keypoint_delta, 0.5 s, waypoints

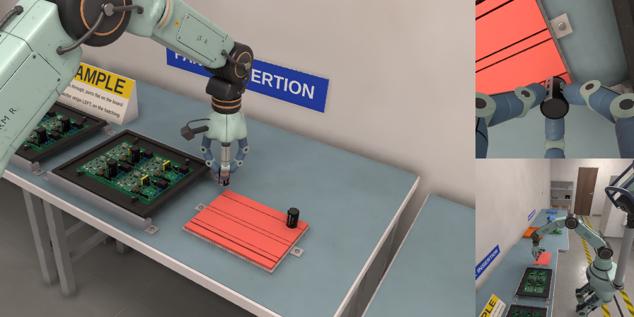R -4 589 880, 0 100 0, -6 0 100, 19, tips 0 -17 146, 15 8 146, -17 10 146. Base. Camera 682, 2 54 84, 100 -4 0

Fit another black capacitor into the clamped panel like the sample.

R456499524486500515513501480t500512495i484491491m515492492
